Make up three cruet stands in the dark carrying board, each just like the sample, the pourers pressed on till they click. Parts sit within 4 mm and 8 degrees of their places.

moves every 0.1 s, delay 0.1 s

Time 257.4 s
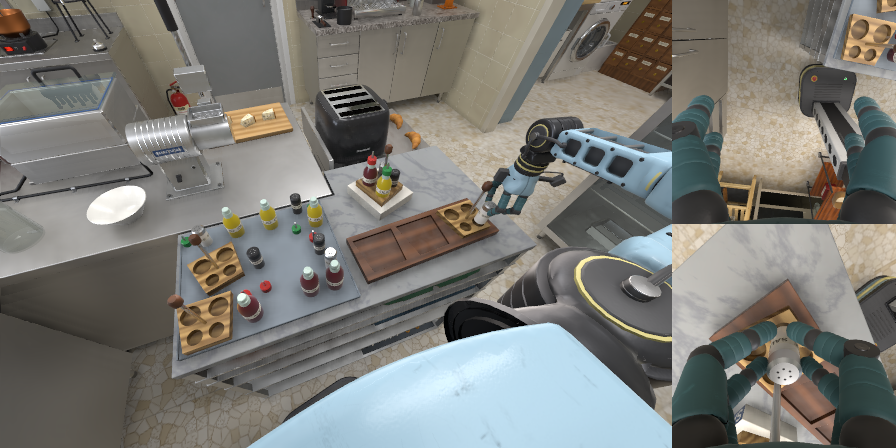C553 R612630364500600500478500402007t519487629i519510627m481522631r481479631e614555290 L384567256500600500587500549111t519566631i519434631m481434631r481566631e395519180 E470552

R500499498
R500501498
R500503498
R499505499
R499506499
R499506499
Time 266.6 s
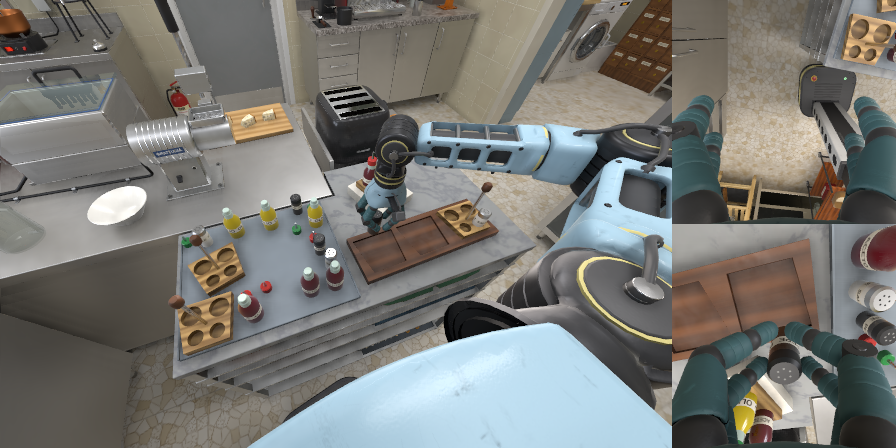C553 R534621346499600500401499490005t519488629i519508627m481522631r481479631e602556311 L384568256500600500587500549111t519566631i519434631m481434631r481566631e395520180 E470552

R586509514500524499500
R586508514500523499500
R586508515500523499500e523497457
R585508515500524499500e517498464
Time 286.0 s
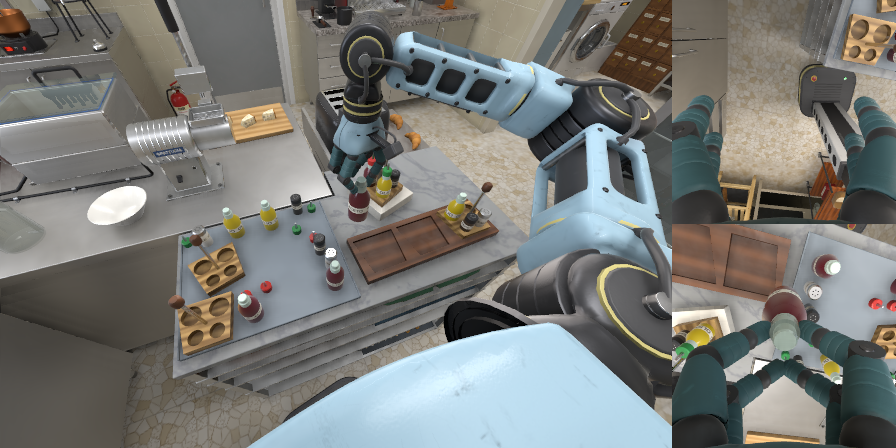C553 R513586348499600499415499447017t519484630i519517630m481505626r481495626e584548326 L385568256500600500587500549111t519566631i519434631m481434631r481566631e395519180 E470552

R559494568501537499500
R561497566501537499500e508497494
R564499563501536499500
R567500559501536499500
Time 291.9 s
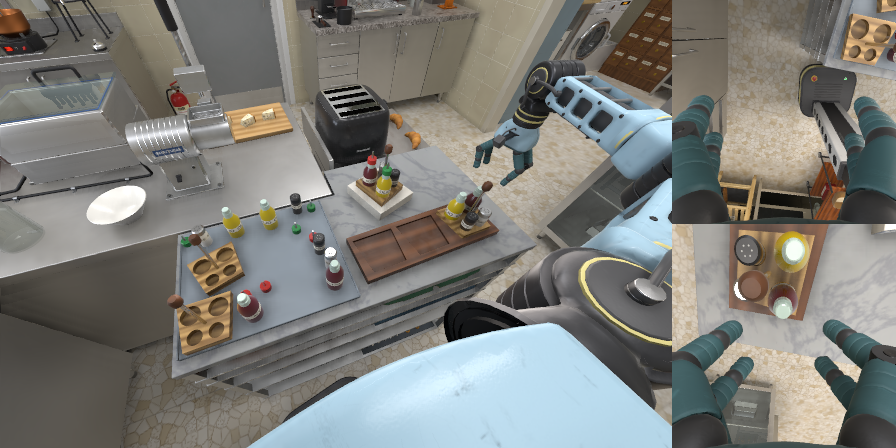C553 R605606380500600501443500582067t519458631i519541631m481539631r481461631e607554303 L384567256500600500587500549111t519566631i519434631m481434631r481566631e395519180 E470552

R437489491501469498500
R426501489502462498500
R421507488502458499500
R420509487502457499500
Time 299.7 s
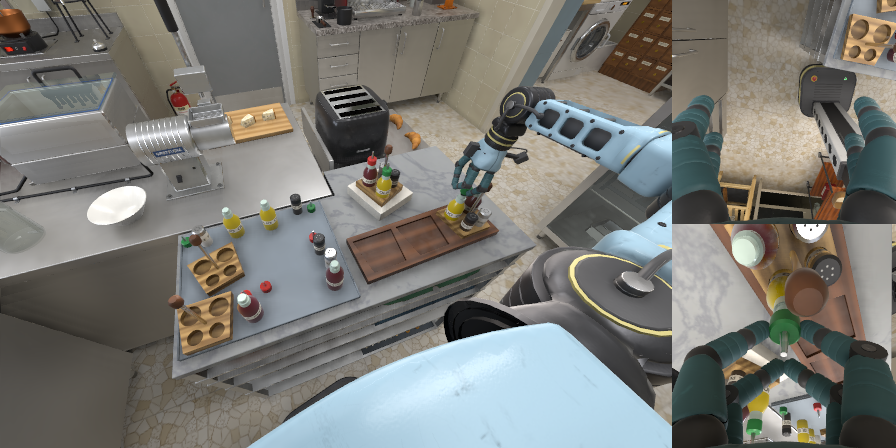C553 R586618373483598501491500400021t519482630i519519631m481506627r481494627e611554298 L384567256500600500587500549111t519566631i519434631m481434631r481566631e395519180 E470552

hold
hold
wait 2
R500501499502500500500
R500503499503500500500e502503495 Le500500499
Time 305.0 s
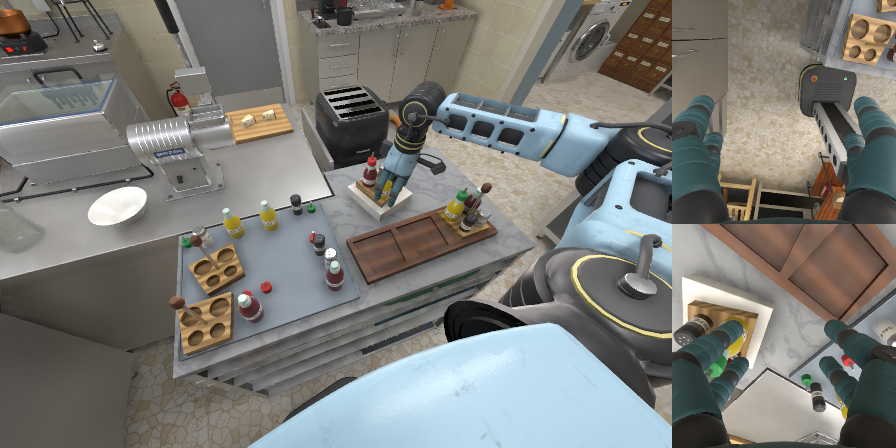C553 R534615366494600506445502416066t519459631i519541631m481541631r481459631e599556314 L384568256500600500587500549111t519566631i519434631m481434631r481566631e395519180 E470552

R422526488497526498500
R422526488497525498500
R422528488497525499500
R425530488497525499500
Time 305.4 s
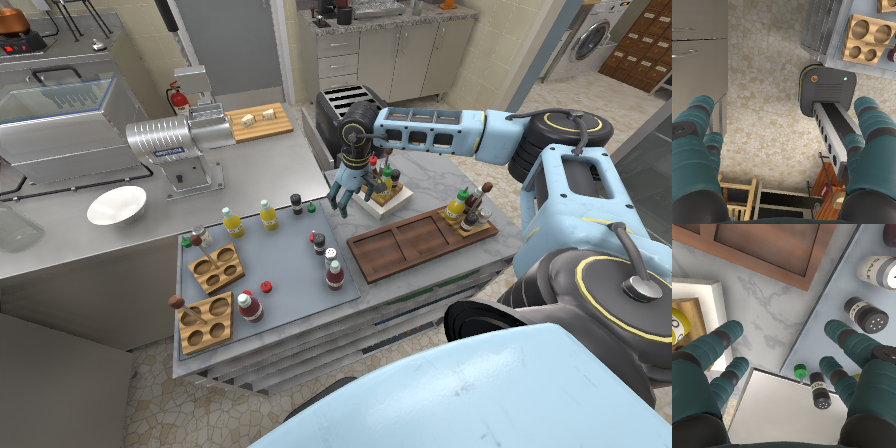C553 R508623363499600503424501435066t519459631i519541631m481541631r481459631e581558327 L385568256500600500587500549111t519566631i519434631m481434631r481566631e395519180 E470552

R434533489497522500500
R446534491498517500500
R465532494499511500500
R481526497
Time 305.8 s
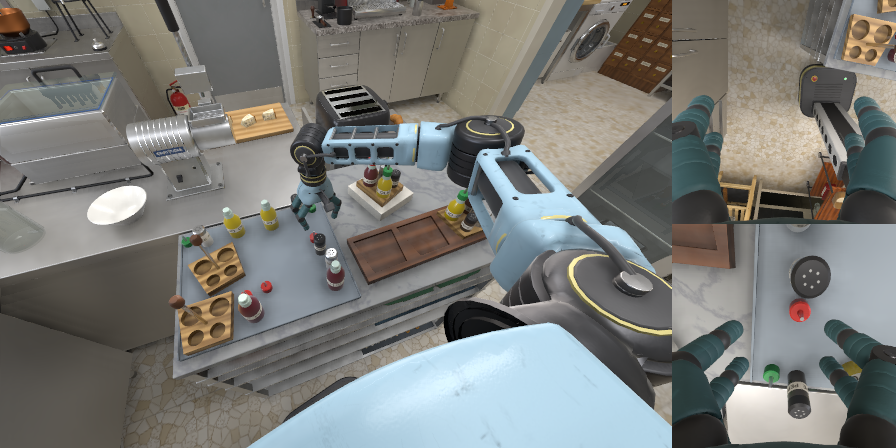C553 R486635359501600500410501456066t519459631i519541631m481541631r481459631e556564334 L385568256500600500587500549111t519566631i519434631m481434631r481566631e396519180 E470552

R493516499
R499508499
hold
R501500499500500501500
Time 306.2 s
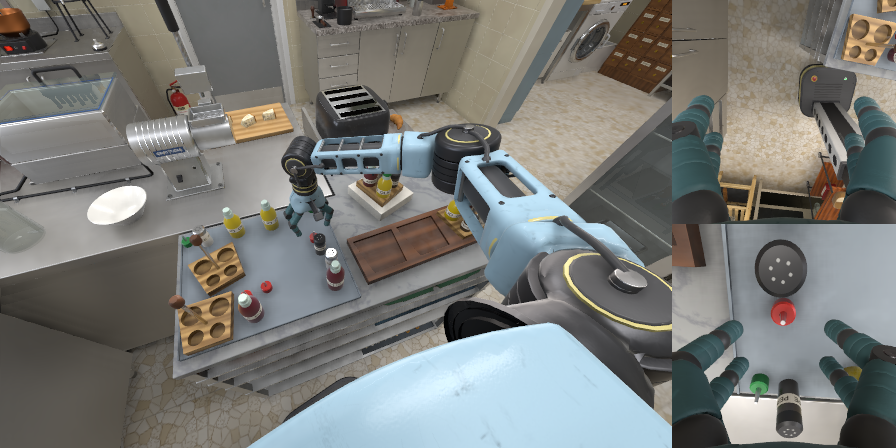C553 R484640359501600500409501458066t519459631i519541631m481541631r481459631e554566334 L385568256500600500587500549111t519566631i519434631m481434631r481566631e395519180 E470552

hold
hold
R502513500t500512500i500488500m500488500r500512500
R502526501
R502531501t500512500i500488500m500488500r500512500
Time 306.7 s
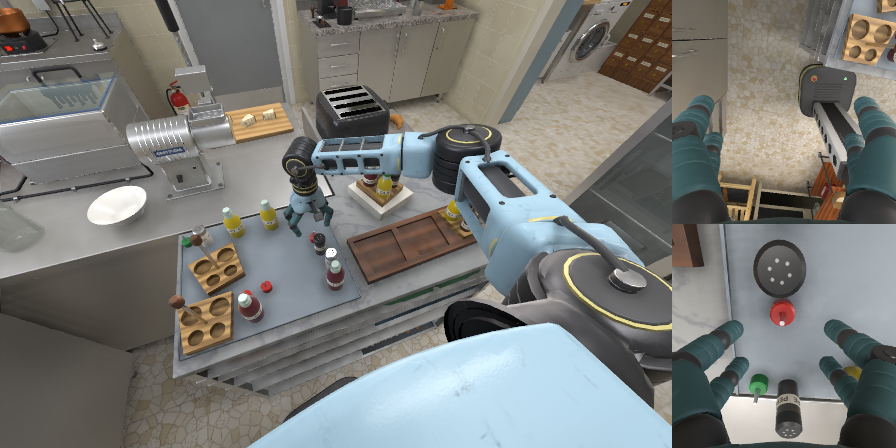C553 R484640359500600500409500458063t519461631i519540631m481540631r481460631e554567334 L385568256500600500587500549111t519566631i519434631m481434631r481566631e395519180 E470552

R502526500t500512500i500488500m500488500r500512500
R502515499t500512500i500488500m500488500r500512500
Rt500512500i500488500m500488500r500512500
Rt500501500i500497500m500497500r500503500
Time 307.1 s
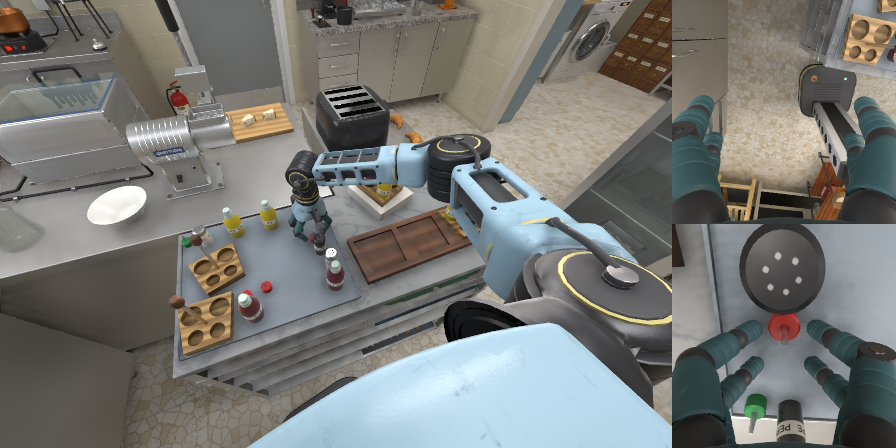C553 R484649359500600500409500458028t519479631i519523631m481523631r481477631e552571333 L385568256500600500587500549111t519566631i519434631m481434631r481566631e395519180 E470552

Rt500504499i500492498m500493498r500507498
Rt500509496i500485494m500487495r500513495
R501498500t500514495i500480492m500482493r500518493
R502490500i500482493
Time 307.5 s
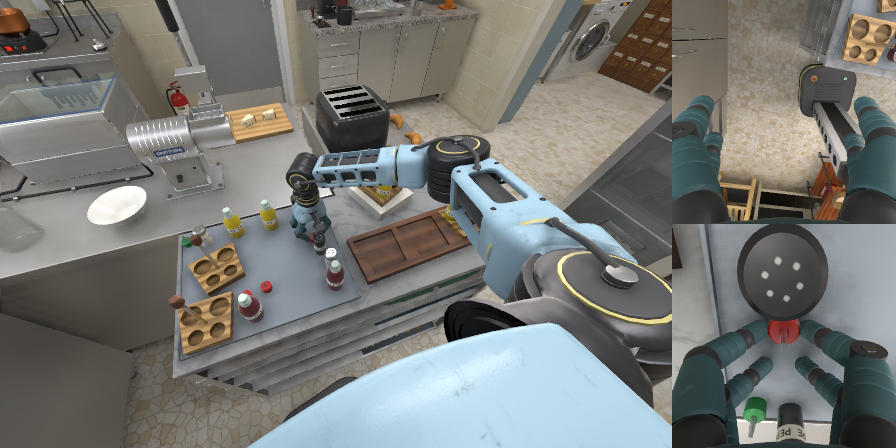C553 R484650359500600500409500458022t519481631i519520631m481516630r481484630e552571333 L385568256500600500587500549111t519566631i519434631m481434631r481566631e395519180 E470552

R504478500t500513495i500481492r500509496
R513460502t500513496i500481493m500495498
R524445504500501500500
R539438507500505500500
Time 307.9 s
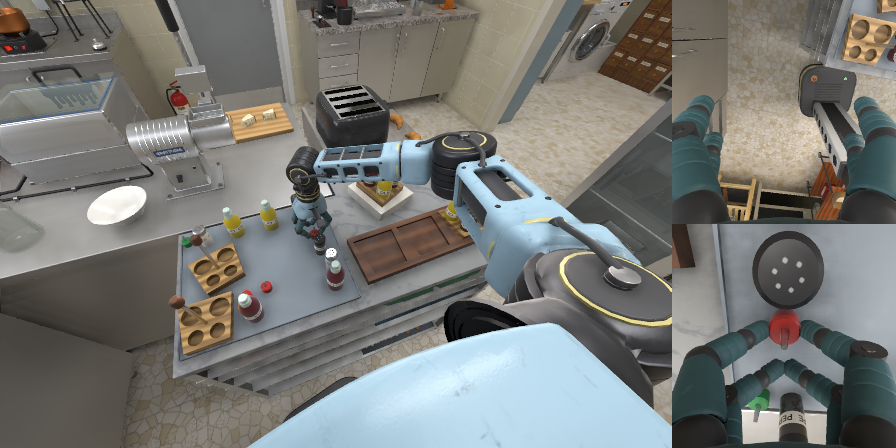C553 R485644359500600500409500458021t519482630i519519631m481506626r481494626e555568333 L385568256500600500587500549111t519566631i519434631m481434631r481566631e395519180 E470552

R552439509500509500500e549472494
R563446511499513500500e553476489
R571453513499515500500e556480483
R576460513499516499500e556483478
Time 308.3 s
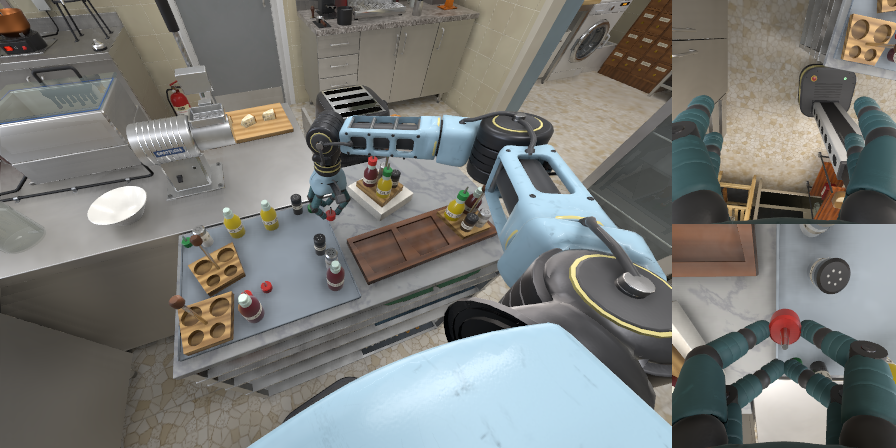C553 R502623363499600501406499467021t519483630i519520631m481506626r481494626e574559330 L385568256500600500587500549111t519566631i519434631m481434631r481566631e395519180 E470552

R578465514499516499500
R580470515499516499500
R581474515499516500500
R583478515500517499500
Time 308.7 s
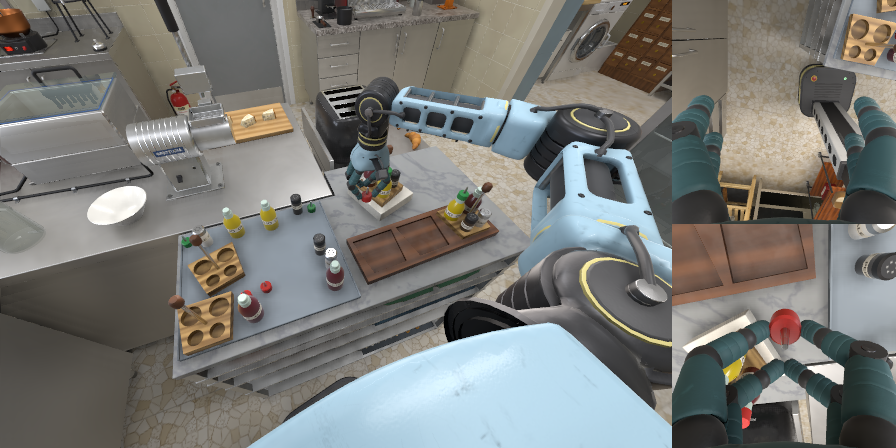C553 R523613367499600500402499482021t519483630i519520631m481506626r481494626e587555324 L385568256500600500587500549111t519566631i519434631m481434631r481566631e395519180 E470552

R583480515500517499500
R584481515500517499500
R584482515500516499500
R584483515500516499500
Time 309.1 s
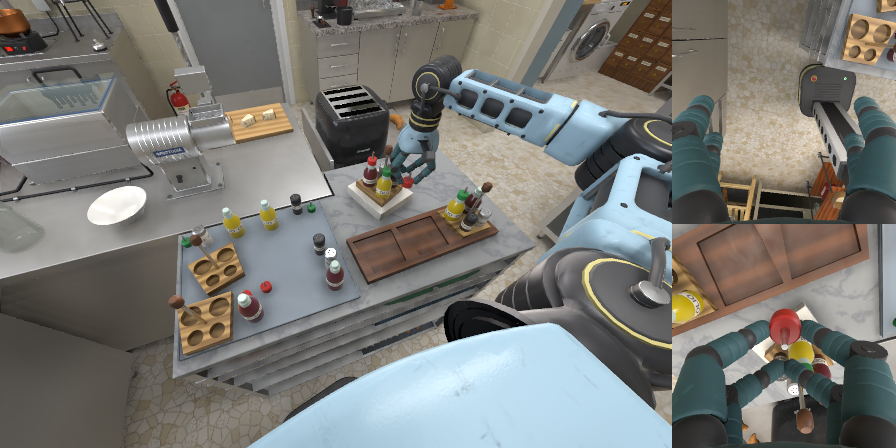C553 R550606372499600500400499501021t519483630i519520631m481506626r481494626e600554313 L385568256500600500587500549111t519566631i519434631m481434631r481566631e395519180 E470552

R584486514500516499500
R584490515500517499500
R584496514500517499500
R581508514500515499500
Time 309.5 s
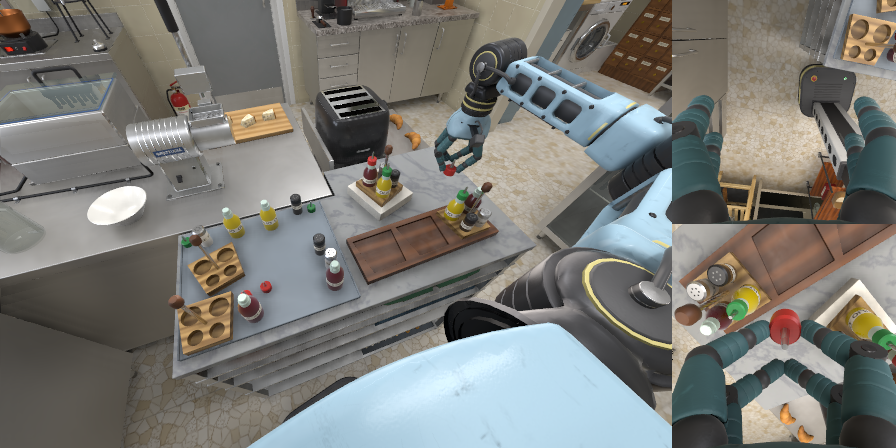C553 R577601377499600500402499519021t519483630i519520631m481506626r481494626e605554306 L384568256500600500587500549111t519566631i519434631m481434631r481566631e395519180 E470552

R575521513500513499500
R558536510
R539545506
R520542502
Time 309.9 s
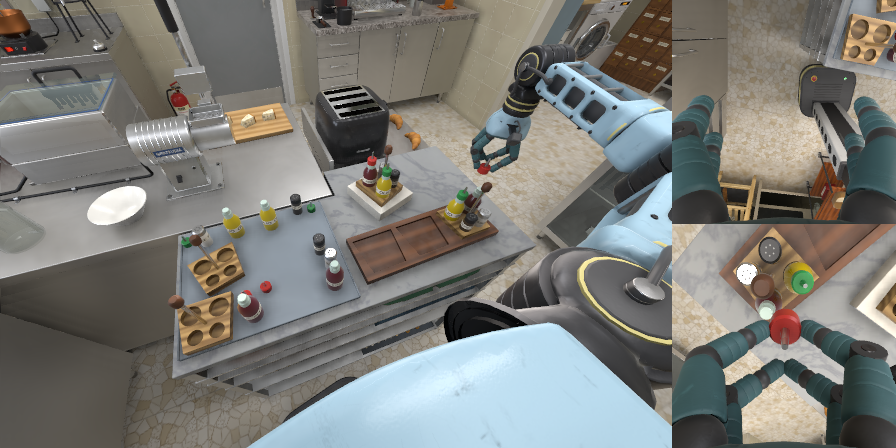C553 R602608382499600499406499534021t519483630i519520631m481506626r481494626e605554306 L384568256500600500587500549111t519566631i519434631m481434631r481566631e395519180 E470552

R509533500501501499500
R503519499
hold
R500502498
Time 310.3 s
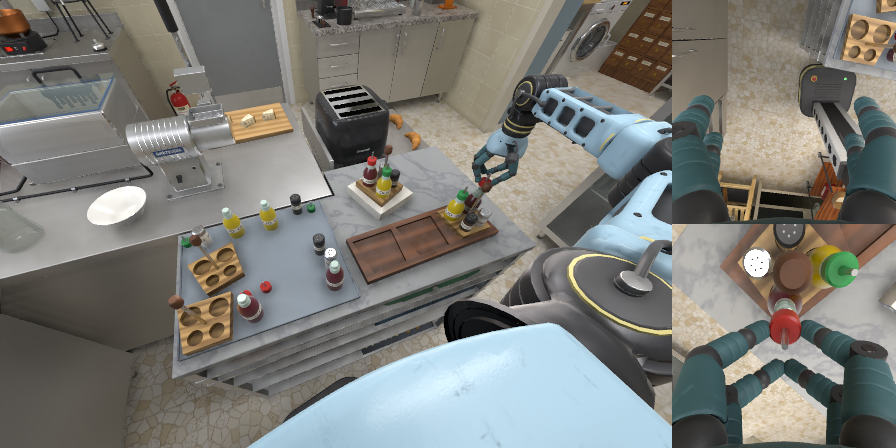C553 R606619382500600500406500535021t519483630i519520631m481506626r481494626e605555306 L384568256500600500587500549111t519566631i519434631m481434631r481566631e395519180 E470552

hold
hold
hold
R499500499
R499501498
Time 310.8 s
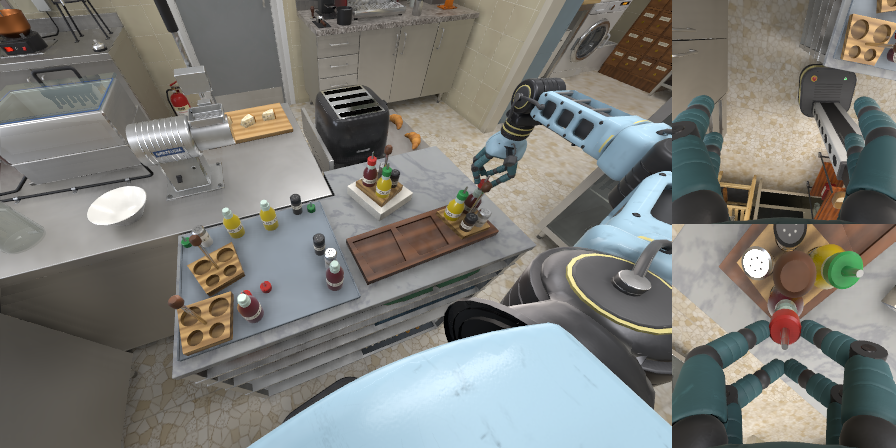C553 R606619382500600500406500535021t519483630i519520631m481506626r481494626e605555306 L384568256500600500587500549111t519566631i519434631m481434631r481566631e395519180 E470552

R498503498
R499504498
R499505498
R500506498
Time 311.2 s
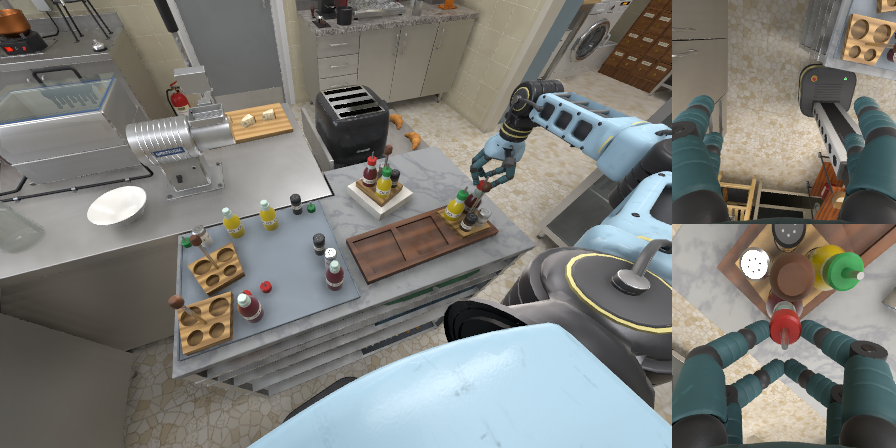C553 R606621382500600500406500535021t519483630i519520631m481506626r481494626e605556306 L384568256500600500587500549111t519566631i519434631m481434631r481566631e395519180 E470552

R500507498
R500506499
R500504499
hold
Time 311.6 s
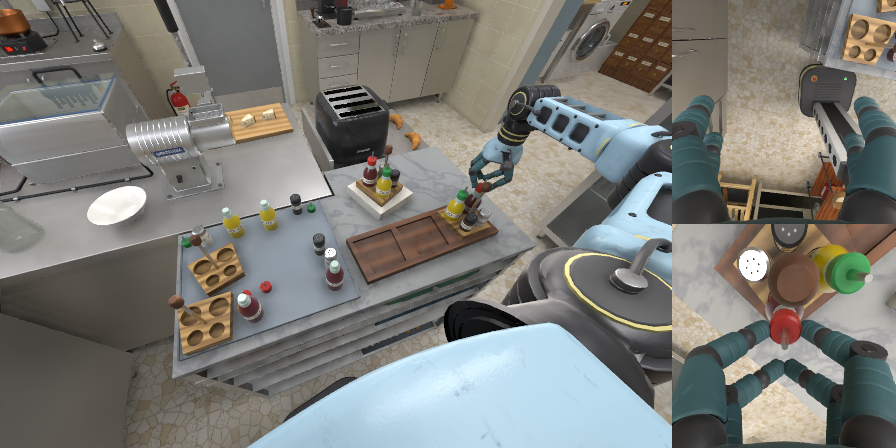C553 R606623382500600500406500535021t519483630i519520631m481506626r481494626e605556306 L384568256500600500587500549111t519566631i519434631m481434631r481566631e395519180 E470552

hold
hold
R500500498
R500501498t500523489i500464480m500480488r500520488
R500502499t500536477i500450458m500465469r500535469
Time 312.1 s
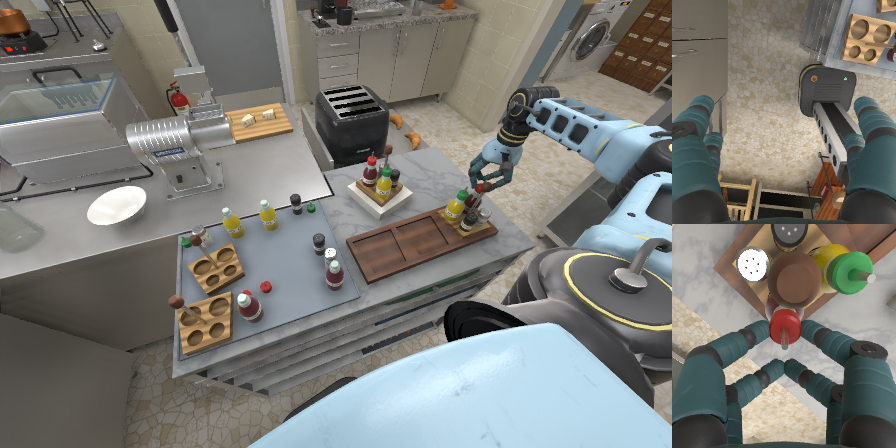C553 R606623382500600500406500535021t519483630i519519631m481506626r481494626e605556306 L384568256500600500587500549111t519566631i519434631m481434631r481566631e395519180 E470552

R500502499t500541469i500446445m500460457r500540457
R500505499t500541469i500446443m500460456r500540456
R500508499t500540470
R500510500t499539471i500445442
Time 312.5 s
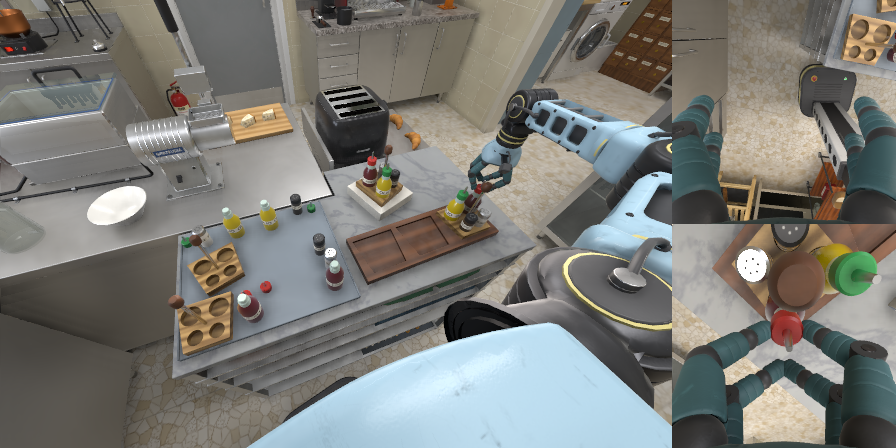C553 R606624382500600500406500535018t519485629i519519631m481504626r481495626e605556307 L384568256500600500587500549111t519566631i519434631m481434631r481566631e395519180 E470552

R500512500t499539472
R500512501
Rt501540470i500446444
R501505500
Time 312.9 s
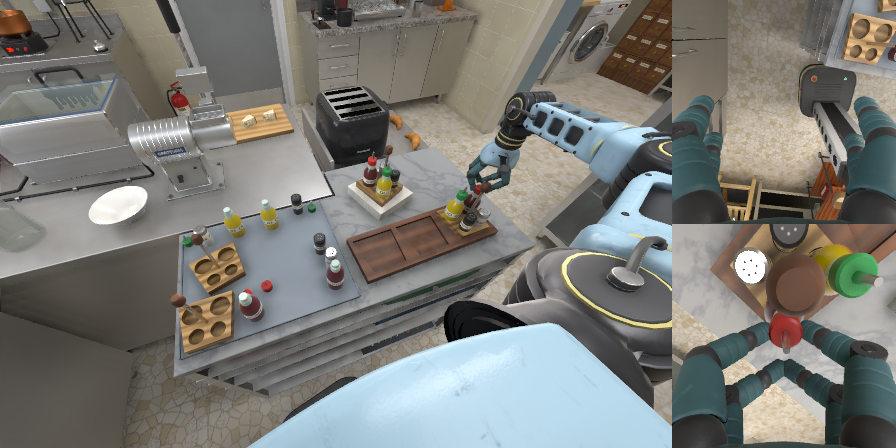C553 R606625383499600500406499535018t518484629i519518630m481504626r481495626e605557309 L384568256500600500587500549111t519566631i519434631m481434631r481566631e395519182 E470552

R501499500
R501498499
hold
hold
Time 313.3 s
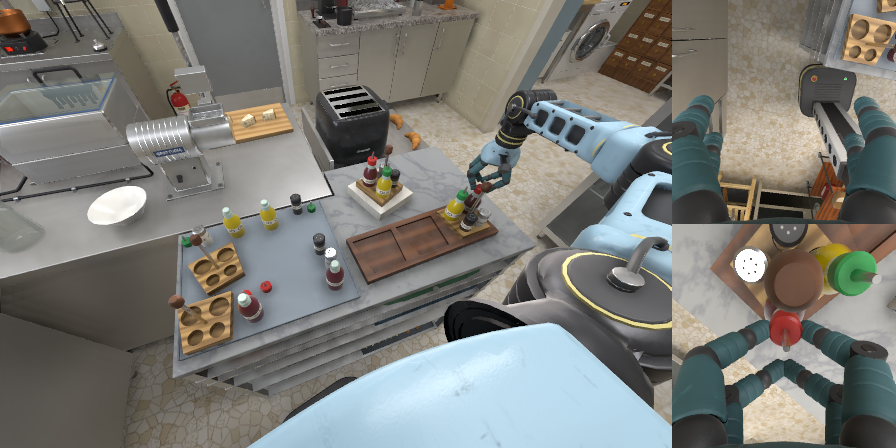C553 R605625382499600500406499534018t520484629i519518630m481504626r481495626e605556307 L384568256500600500587500549111t519566631i519434631m481434631r481566631e395519180 E470552

hold
hold
hold
Rt499533480i500452462m500467469r500534469
R500498499t499512495i500480492m500486492r500514492
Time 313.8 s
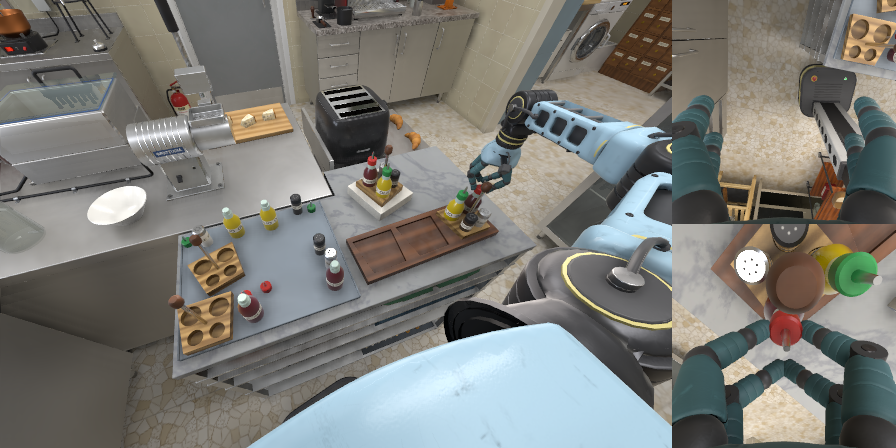C553 R605625382500600500406500535018t520484629i519518630m481504626r481495626e605556306 L384568256500600500587500549111t519566631i519434631m481434631r481566631e395519180 E470552

Rt500499500i500501500m500501500r500499500
R500497499t500497500i500503500m500503500r500497500
R500497499t500495500i500504500m500504500r500496500
R500494499t500481501i500517500m500523503r500477503
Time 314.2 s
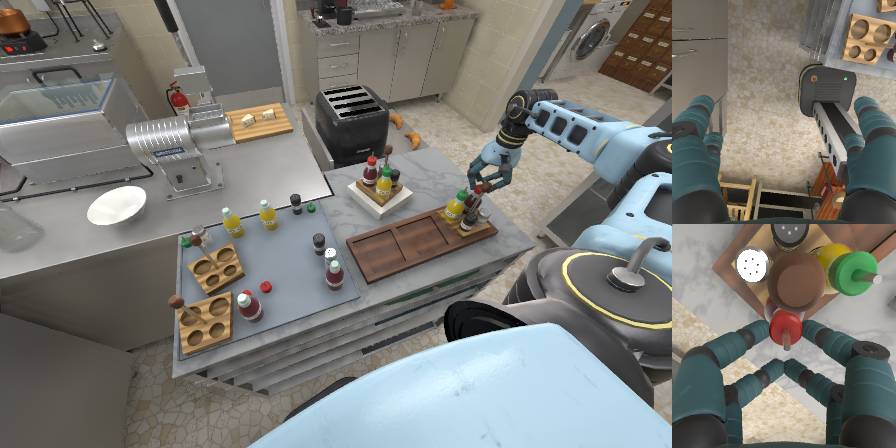C553 R605624382500600500406500535024t520482629i519521631m481507627r481493627e605556306 L384568256500600500587500549111t519566631i519434631m481434631r481566631e395519180 E470552

R500486499t499475501i500520500m500528504r500472504
R498475498t499483502i500514500m500526504r500474504
R491457494t499494501m500516502r500484502
R480443489500498500500m500509501r500492501
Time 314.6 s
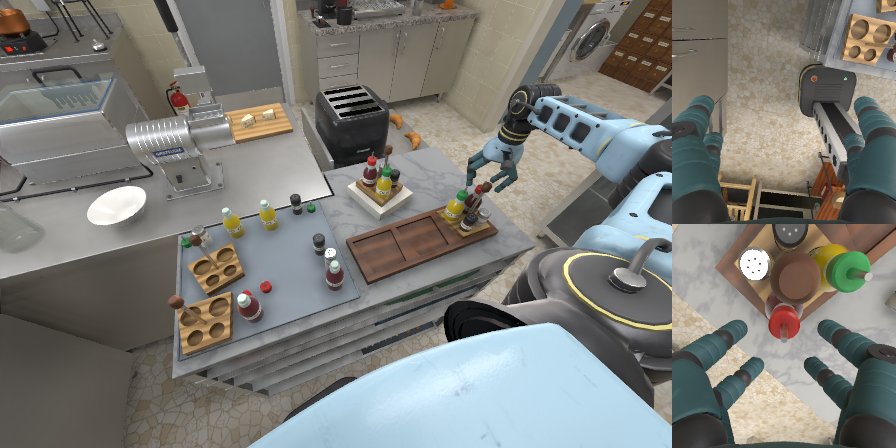C553 R605619382500600500406500535063t519459631i519538631m481532631r481467631e606555305 L384568256500600500587500549111t519566631i519434631m481434631r481566631e395519180 E470552

R463441480501492500500t500502500r500496500
R446448472502485499500
R433462465503478499500
R426474461503474499500r500499500
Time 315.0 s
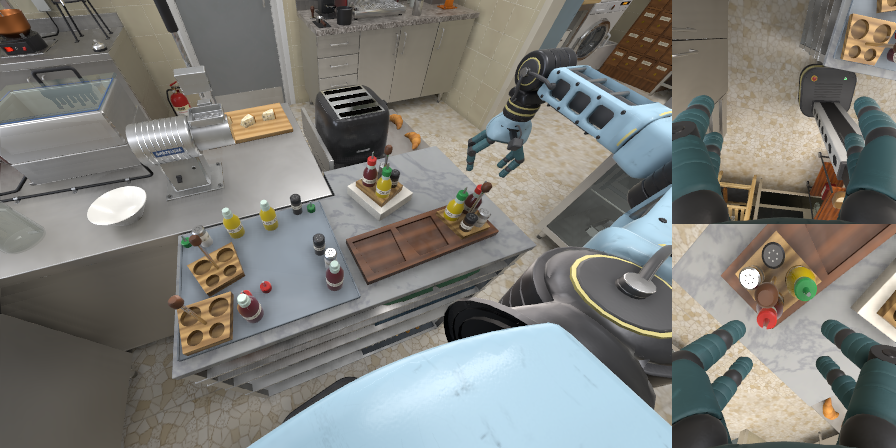C553 R593602376501600502403500525062t519461631i519539631m481538631r481462631e609553300 L384568256500600500587500549111t519566631i519434631m481434631r481566631e395519180 E470552

R422485460504472500500
R420492460504471501500
R420498459503471502500
R420500459503471502500
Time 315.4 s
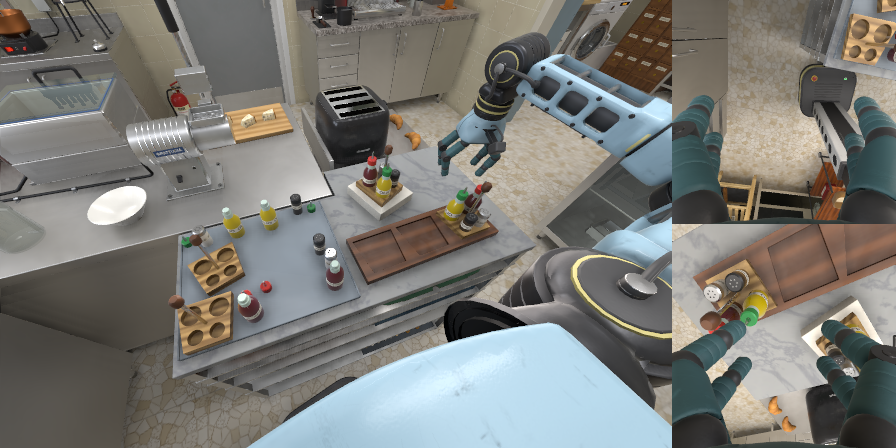C553 R568596365501600508400501495062t519461631i519539631m481539631r481461631e610552298 L384568256500600500587500549111t519566631i519434631m481434631r481566631e395519180 E470552

R420502459503471502500
R419503459503470502500
R419503459503470503500
R420504459503470503500
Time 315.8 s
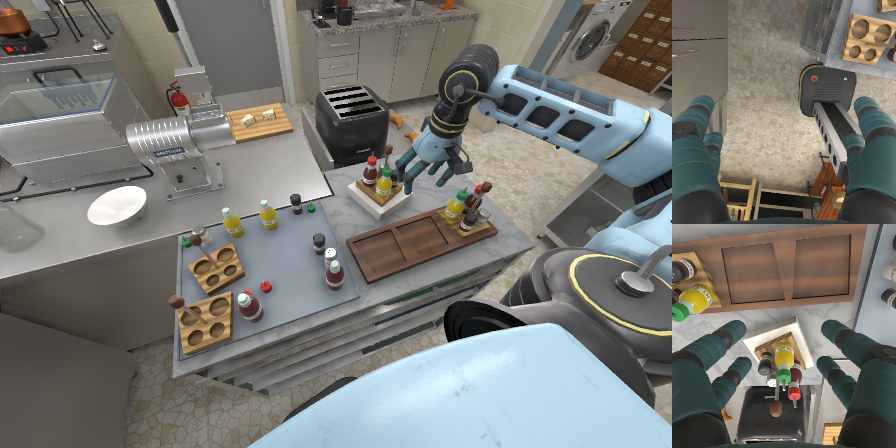C553 R542597352497599511407501463062t519461631i519539631m481539631r481461631e606553306 L384568256500600500587500549111t519566631i519434631m481434631r481566631e395519180 E470552

R420504459503471504500e466502540 Le500500500
R420504459503471504500
R420503459503471504500
R420503459503470504500
